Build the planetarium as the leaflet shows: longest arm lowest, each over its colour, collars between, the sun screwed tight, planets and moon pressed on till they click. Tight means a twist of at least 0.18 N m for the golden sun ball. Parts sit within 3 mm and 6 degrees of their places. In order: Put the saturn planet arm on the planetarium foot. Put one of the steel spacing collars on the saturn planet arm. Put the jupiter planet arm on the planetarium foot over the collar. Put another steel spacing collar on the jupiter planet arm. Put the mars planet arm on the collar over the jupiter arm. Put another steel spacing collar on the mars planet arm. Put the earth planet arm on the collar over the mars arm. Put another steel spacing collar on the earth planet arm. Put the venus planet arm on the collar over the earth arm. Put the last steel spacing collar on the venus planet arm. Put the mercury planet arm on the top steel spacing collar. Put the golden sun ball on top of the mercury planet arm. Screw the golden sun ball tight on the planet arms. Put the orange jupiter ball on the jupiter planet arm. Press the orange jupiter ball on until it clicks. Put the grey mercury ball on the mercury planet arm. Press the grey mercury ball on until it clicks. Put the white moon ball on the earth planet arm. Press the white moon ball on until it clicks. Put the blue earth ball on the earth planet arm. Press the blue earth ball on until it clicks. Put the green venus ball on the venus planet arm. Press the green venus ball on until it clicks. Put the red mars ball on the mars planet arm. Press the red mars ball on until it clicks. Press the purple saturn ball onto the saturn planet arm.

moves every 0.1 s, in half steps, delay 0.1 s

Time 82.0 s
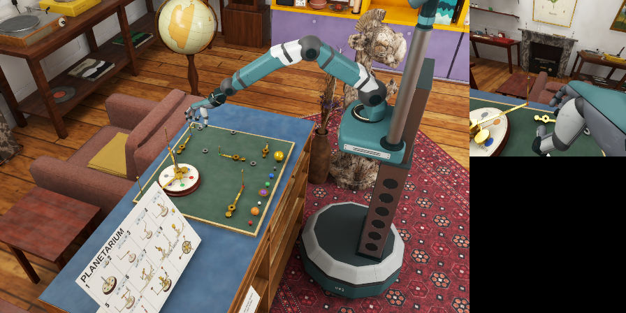C541 R448765610469586460421500561027t516517608i516575608m506544574e566682612

R500562616498520500500t501503499i500498500m500500501
R494572610500518502500t500502499i500497499m500500499
R493580604500516502500t500501500i500501500m500500501
R491584600500516502500i501497500m500500499
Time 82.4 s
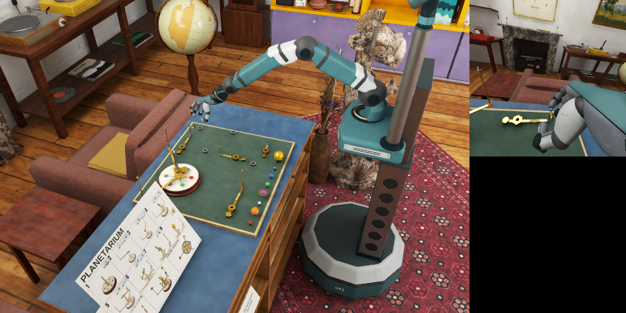C541 R447775630464586463429501570020t517522606i517571607m506544574e563687619

R490582585500514502500t500499501i500501501m500500501
R491574572500510502500
R494558552500508502500t500499500
R498540534
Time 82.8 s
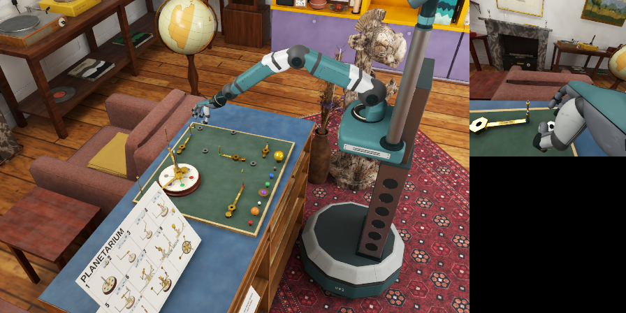C541 R445793649460585466436500577020t516522607i517571608m506544574e557703628

R499520518
hold
hold
hold
